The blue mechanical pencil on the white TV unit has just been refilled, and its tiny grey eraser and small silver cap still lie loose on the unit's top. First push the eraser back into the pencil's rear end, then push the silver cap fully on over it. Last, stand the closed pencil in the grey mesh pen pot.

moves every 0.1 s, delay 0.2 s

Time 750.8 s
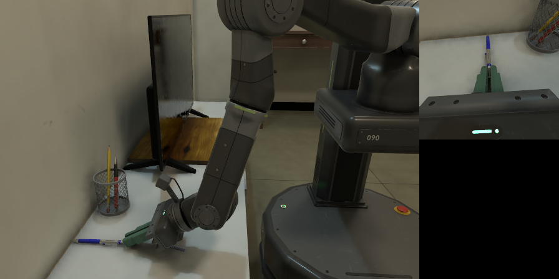C524 R452617383413549506507500600006e519495376

hold
hold
R499499501
hold
R499500500
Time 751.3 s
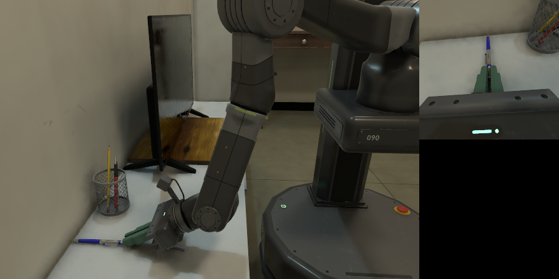C524 R452617383412548506506500600006e519496376

R497499500
R496499500
R496499501
R496499501
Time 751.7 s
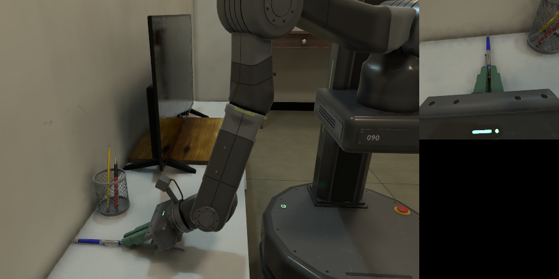C524 R451617383412548506506500600006e519496376

R495498501
R494498501
hold
hold
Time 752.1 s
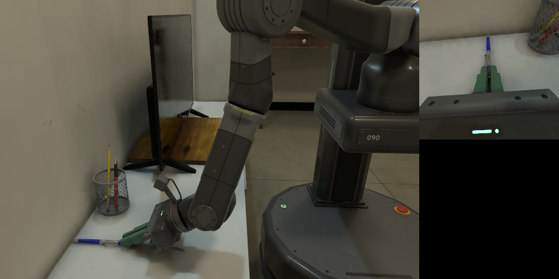C524 R451617383413549506506500600006e519496377

R499498500
R503498500
R509499500
R513499499
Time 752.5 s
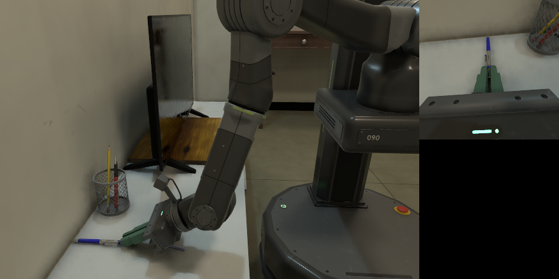C524 R451617383413548506506500600006e519495377

R512499499
R509499500
R505499500
hold
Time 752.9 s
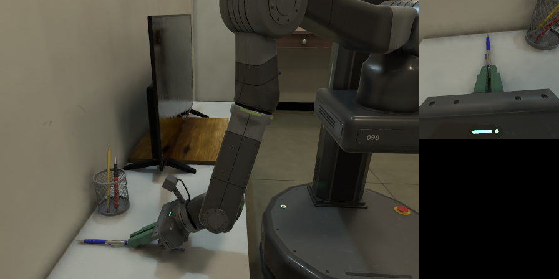C524 R455617383412548506506500600006e520495375

hold
hold
R505491501
R509481501501499499500
R511468500502499499500
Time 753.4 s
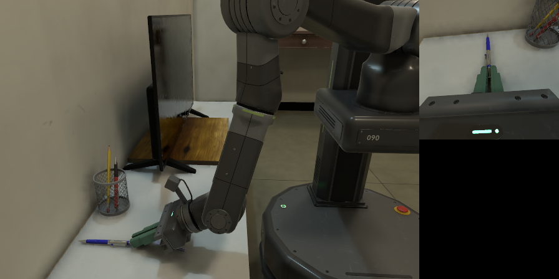C524 R456616383412548506506500600006e520495374

R511457502505498499500
R508451504515495499500
R503450506527493500500
R497457507534492499500
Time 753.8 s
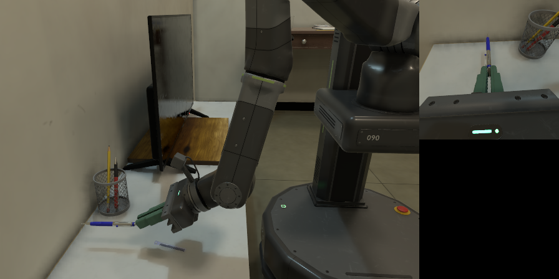C524 R461601384413549506503493600006e523482374

R494466507537491497500
R492472507537492495500
R492475506536493493500
R491478505535493490500
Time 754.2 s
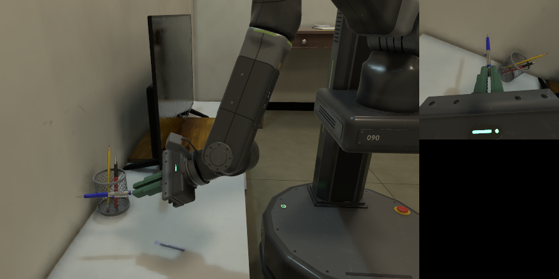C524 R459583387413544521489440579006e528464377

R491480505534493488500
R491481506533493487500
R491481506532493485500
R490482506531492483500
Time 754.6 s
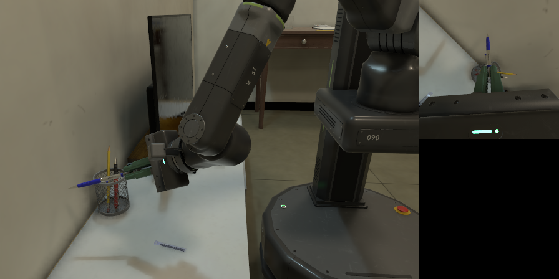C524 R455575388416543533473414544006e529460380

R490483506530492482500
R490484506528492480500
R490485506526491478500
R489486507525490477500
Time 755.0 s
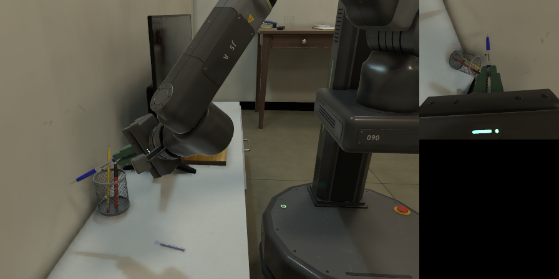C524 R451568391423546545449414499006e530455384

R489486507524489476500
R489487507522488475500
R489487507520487474500
R489488507519485473500
